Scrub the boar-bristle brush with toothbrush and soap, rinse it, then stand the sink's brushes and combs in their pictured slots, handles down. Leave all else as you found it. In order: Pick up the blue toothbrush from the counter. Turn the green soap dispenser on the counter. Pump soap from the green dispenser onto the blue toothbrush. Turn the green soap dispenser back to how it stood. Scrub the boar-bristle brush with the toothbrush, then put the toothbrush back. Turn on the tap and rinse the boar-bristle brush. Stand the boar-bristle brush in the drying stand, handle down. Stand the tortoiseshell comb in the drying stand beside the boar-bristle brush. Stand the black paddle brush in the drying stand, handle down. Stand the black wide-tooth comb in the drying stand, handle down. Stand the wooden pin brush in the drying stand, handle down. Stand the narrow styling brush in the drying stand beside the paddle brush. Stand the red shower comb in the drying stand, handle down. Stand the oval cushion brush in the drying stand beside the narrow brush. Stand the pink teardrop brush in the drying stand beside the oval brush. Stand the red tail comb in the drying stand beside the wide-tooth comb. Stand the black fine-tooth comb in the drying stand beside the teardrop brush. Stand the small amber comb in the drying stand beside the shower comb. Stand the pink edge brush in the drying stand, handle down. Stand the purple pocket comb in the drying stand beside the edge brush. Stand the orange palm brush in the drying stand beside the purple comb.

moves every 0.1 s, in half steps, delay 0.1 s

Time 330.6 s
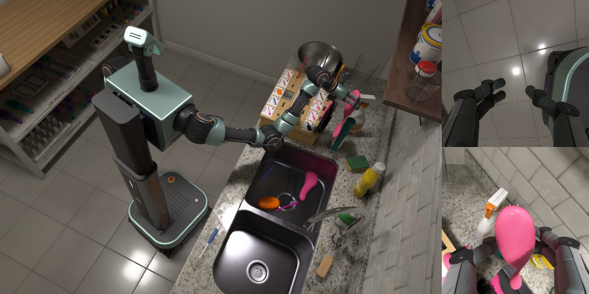C556 R658744470580559494532449420037t500473645i512527646m488528646e568766437 L392948532495599514574513434032t500525645i512476647m488477646e389814502

hold
hold
hold
hold
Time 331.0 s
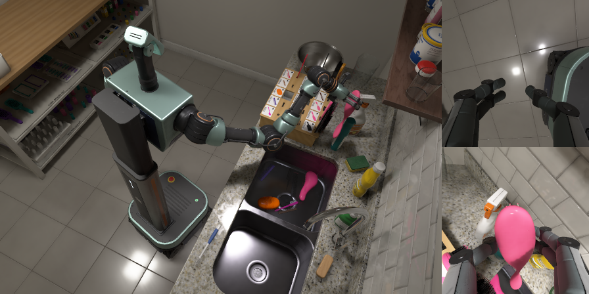C556 R658744469580559494531449420037t500473645i512527646m488528646e569766437 L392948532495599514574513434032t500525645i512476647m488477646e389814502

R497482507508510490500
R496462513516522479500
R496442523527534469500
R497436529534540463500
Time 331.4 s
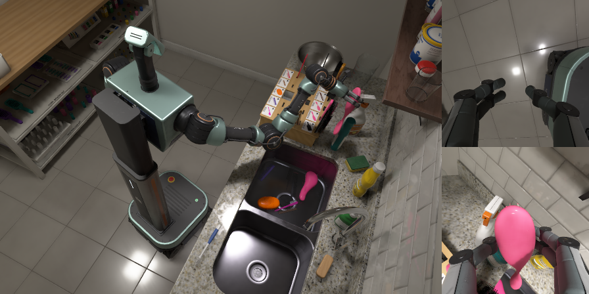C556 R658740471585552490518453414037t500473645i512527646m488528646e568767439 L392948532495599514574514434032t500525645i512476647m488477646e389814502

R500450543540542464500
R502474555547540467500
R503502562549534467500
R497518564545526465500
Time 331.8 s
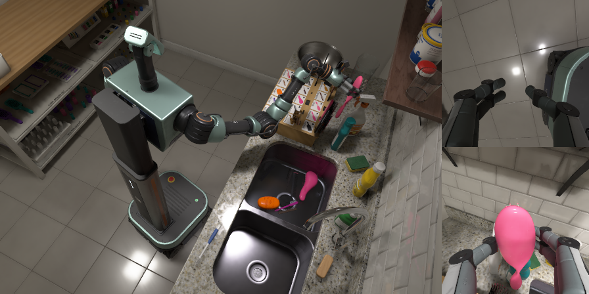C556 R659731480591535477483480403037t500473645i512527646m488528646e563766455 L392948532495599514574513434032t500525645i512476647m488477646e389814502

R478536567537528469500
R455546565532532476500
R442554551524532486500
R443558531515528493500
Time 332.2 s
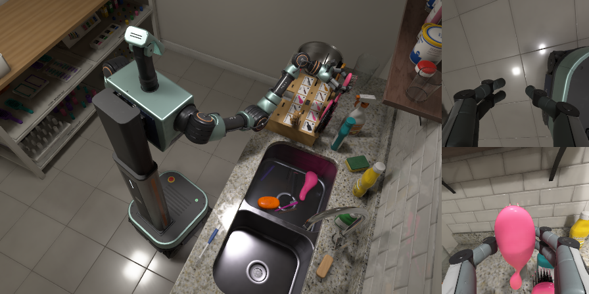C556 R654739494591524466462510408037t500473645i512527646m488528646e555770467 L392948532495599514574513434032t500525645i512476647m488477646e389814502

R462552513508520497500
R486536501504508499500
R499520496
R499506496
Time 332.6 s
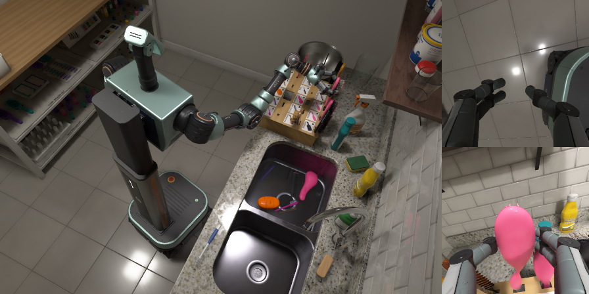C556 R648749497587524457453516413037t500473645i512527646m488528646e548773472 L392948532495599514574513434032t500525645i512476647m488477646e389814502

hold
hold
hold
R499502494
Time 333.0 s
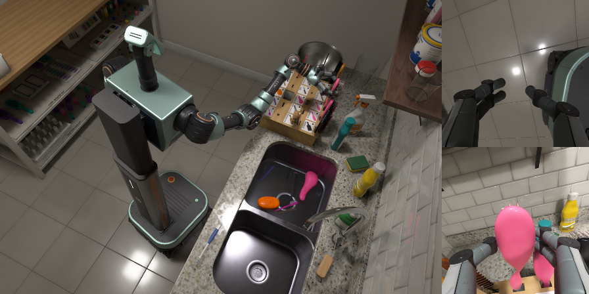C556 R648750497587525457453515413037t500473645i512527646m488528646e548774472 L392948532495599514574513434032t500525645i512476647m488477646e389814502

R499506492
R499508492500502498500
R497508496
R498510498
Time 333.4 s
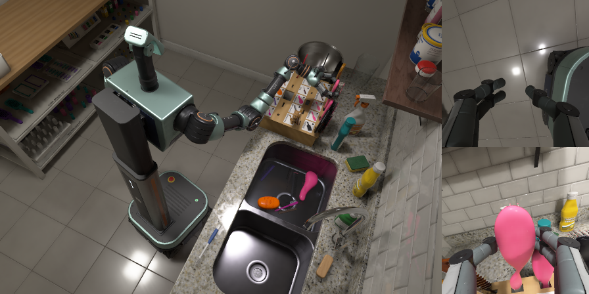C556 R648751496587524456452516414037t500473645i512527646m488528646e548775471 L392948532495599514574513434032t500525645i512476647m488477646e389814502

R498510500
R498510498
R498508498
hold
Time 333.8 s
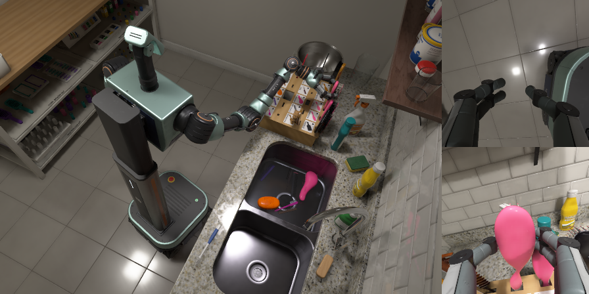C556 R648754496587524456452516414037t500473645i512527646m488528646e548776471 L392948532495599514574513434032t500525645i512476647m488477646e389814502

hold
hold
hold
hold
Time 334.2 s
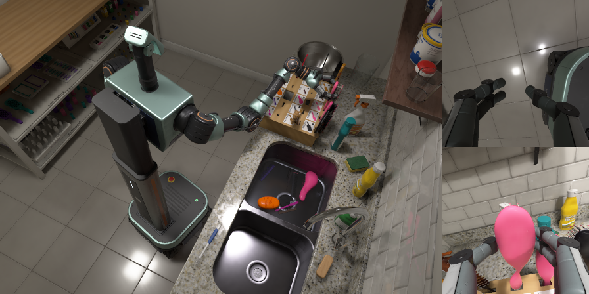C556 R648754496587524456452516414037t500473645i512527646m488528646e547776471 L392948532495599514574513434032t500525645i512476647m488477646e389814502

R500502502496500503500
R503506508494500503500
R506512511491500504500
R507518515489498506500
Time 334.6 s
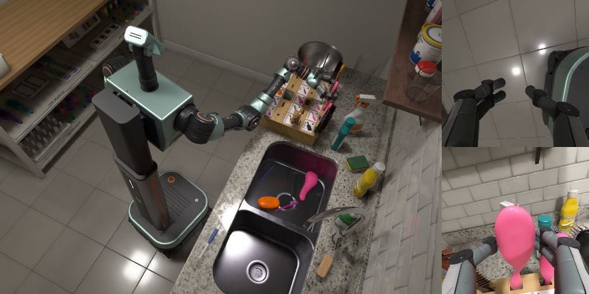C556 R648755497586524456452513413037t500473645i512527646m488528646e548775471 L392948532495599514574513434032t500525645i512476647m488477646e389814502

R507528517487498506500
R505536517487500506500
R505542515487500504500
R504542513489500504500
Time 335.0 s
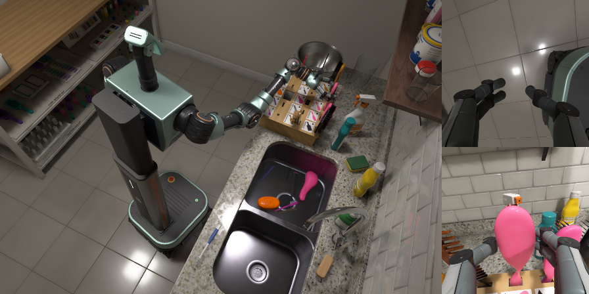C556 R650762501585524453452502412037t500473645i512527646m488528646e547773473 L392948532495599514574513434032t500525645i512476647m488477646e389814502

R503536506494500503500
R500530502
R498522498
R498516498t500516495i500487497m500487497
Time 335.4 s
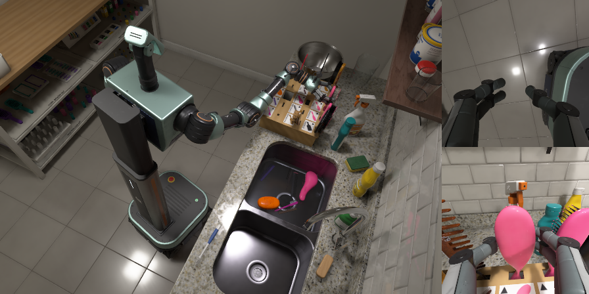C556 R651770502585523453452498412037t500473645i512527646m488528646e547773474 L392948532495599514574513434032t500525645i512476647m488477646e389814502

R497508496t500505499i500496499m500496499
Rt500499500i500501500m500501500
Rt500498500i500502500m500502500
R500498498t500497500i500503500m500503500
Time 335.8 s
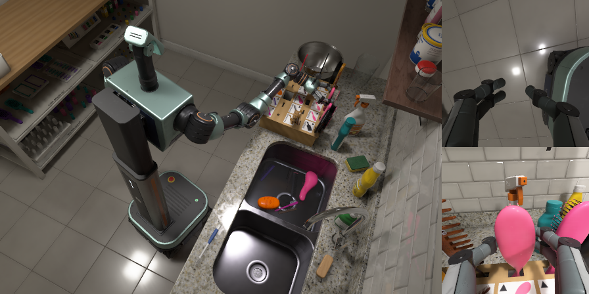C556 R651771502585523453452498412040t500472645i512528646m488529646e546774474 L392948532495599514574513434032t500525645i512476647m488477646e389814502

Rt500496500i500504500m500504500
Rt500493500i500507500m500506500
hold
hold
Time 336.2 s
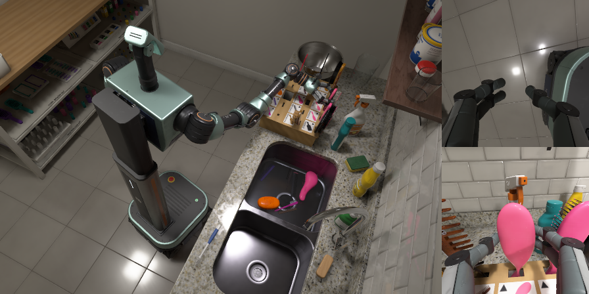C556 R651771502585524453452498412051t500466645i512534646m488534646e547774474 L392948532495599514574513434032t500525645i512476647m488477646e389814502

hold
hold
hold
hold
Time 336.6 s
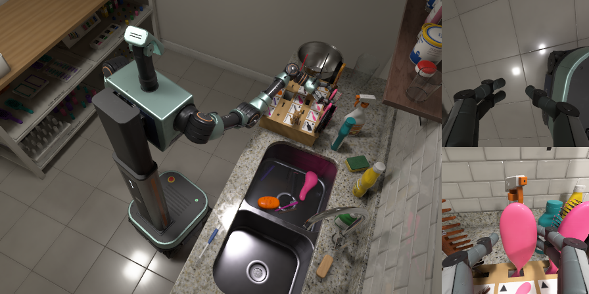C556 R651771502585524453452498412055t500463645i512537646m488536646e547774474 L392948532495599514574513434032t500525645i512476647m488477646e389814502

hold
hold
Rt500499500
hold
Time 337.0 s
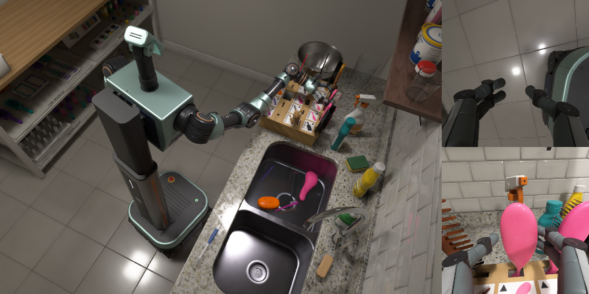C556 R651771502585524453452498412056t500463645i512537646m488536646e547774474 L392948532495599514574513434032t500525645i512476647m488477646e389814502

R499498496
hold
hold
R498498498
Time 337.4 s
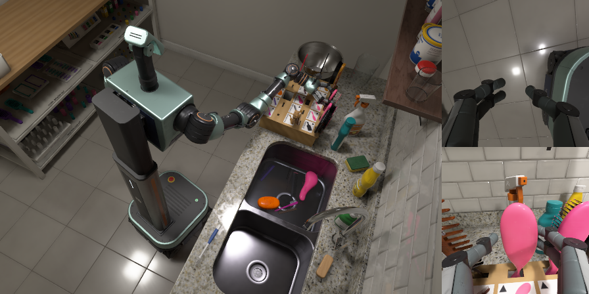C556 R651771502585524453452498412056t500463645i512537646m488536646e547774474 L392948532495599514574513434032t500525645i512476647m488477646e389814502

R496498499
R485494505
R472488513
R455482522
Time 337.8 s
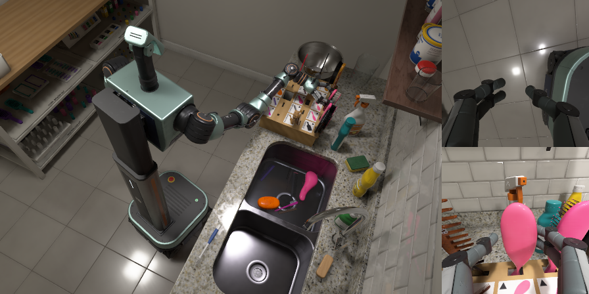C556 R649771503585524453452498412056t500463645i512537646m488536646e546774474 L392948532495599514574513434032t500525645i512476647m488477646e389814502

R446476526498498500500t500495500i500504500m500505500
R448468514494492509500i500505500
R457460496487486521500
R469454475483478528500
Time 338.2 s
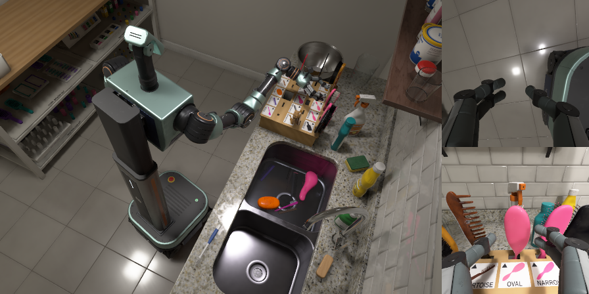C556 R640766507586526455455493411064t500459645i512540646m488540646e541777477 L392948533495599514574513434032t500525645i512476647m488477646e389814502

R479448461477468533500
R491442449474462533500
R499440441471456532500
R509442435469452528500
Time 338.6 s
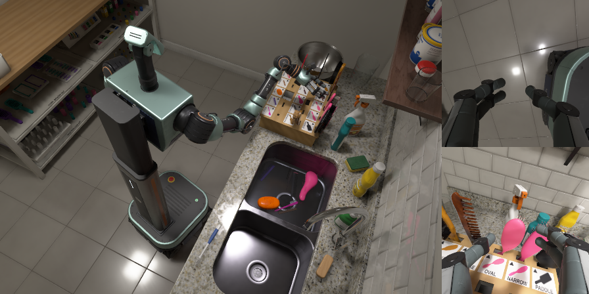C556 R636756499587540470481471406066t500458645i512541646m488541646e542781471 L392948532495599514574513434032t500525645i512476647m488477646e389814502

R518446432467450528500
R525448426463448529500
R533454427463448531500
R543466425464450535500
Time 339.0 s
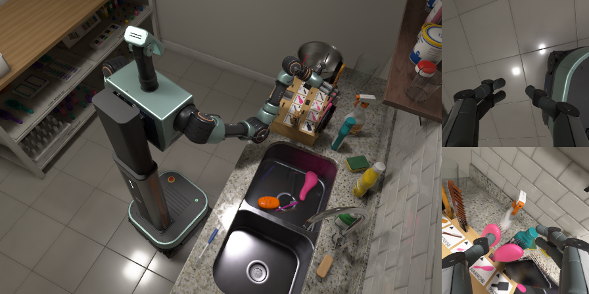C556 R640746486584553490522449417066t500458645i512541646m488541646e556778456 L392948532495599514574513434032t500525645i512476647m488477646e389814502

R553480425464454539500
R563502423468458547500
R564520425474464549500
R556536427483472550500
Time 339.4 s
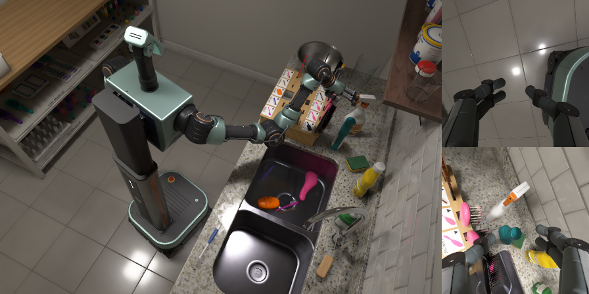C556 R651744471566575499561446442066t500458645i512541646m488541646e569762441 L392948532495599514574513434032t500525645i512476647m488477646e389814502

R544544431490478547500
R528562428496484545500
R514578418502488546500
R497596419506494542500
